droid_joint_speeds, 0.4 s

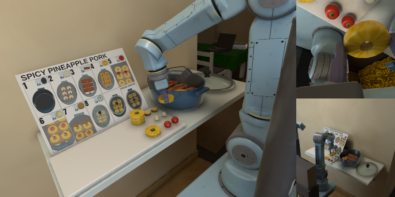R joints -9 -5 13 122 -28 85 -51, 323 97 118, -12 -13 -98, 77 -64 0, 53. Torso joints 355. Camera -124 479 432, 73 -50 -46, -61 -79 -11

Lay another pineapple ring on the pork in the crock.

[0.31, -0.03, -0.42, -0.17, -0.20, 0.16, -0.75, 0.30, 0.000]
